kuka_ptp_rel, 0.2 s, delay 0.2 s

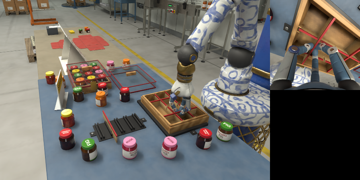R joints -22 18 -18 130 11 35 86, 397 32 45, -1 1 -100, -1 -100 -1, 3, tips 0 -13 147, 7 4 147, -6 4 146. Torso joints 515. Base. Camera 882 579 545, -38 -78 -49, -90 43 2

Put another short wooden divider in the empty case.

PTP_REL {A1 2.70, A2 1.70, A3 1.28, A4 -6.59, A5 -0.88, A6 4.94, A7 -8.23}
GRIP(16.3)
SET_thumb({thumb_x 0.0, thumb_y -7.6, thumb_z 0.9})
SET_index({index_x 8.5, index_y 4.2, index_z 0.3})
SET_middle({middle_x -7.0, middle_y 3.7, middle_z 0.8})
